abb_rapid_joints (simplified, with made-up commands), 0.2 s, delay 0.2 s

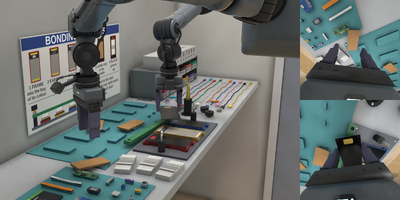R joints 88 27 -110 111 -71 -10 55, 390 -107 60, 0 0 -100, -88 -47 0, 68. L joints 107 56 -126 108 -67 3 15, 443 341 111, -1 0 -100, 82 -57 0, 67. Torso joints 589. Base. Camera -133 1186 476, 40 -87 -27, -91 -42 0
T_ROB_R: MoveAbsJ [87.8,26.7,-109.9,111.5,-71.2,-9.5,55.3], v10, fine, tool0;
T_ROB_R: g_MoveTo 67.5;
T_ROB_L: MoveAbsJ [107.2,56.1,-125.9,108.4,-67.0,2.7,15.0], v10, fine, tool0;
T_ROB_L: g_MoveTo 67.5;
Set_torso [589.3];
Set_base [0.0,0.0,0.0];

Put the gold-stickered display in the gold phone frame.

T_ROB_R: MoveAbsJ [88.7,12.9,-112.5,110.2,-68.9,-9.0,21.9], v300, fine, tool0;
T_ROB_R: g_MoveTo 63.9;
T_ROB_L: MoveAbsJ [107.4,56.2,-125.8,108.5,-67.1,2.8,15.1], v10, fine, tool0;
Set_torso [588.5];
Set_base [0.1,-0.2,0.0];
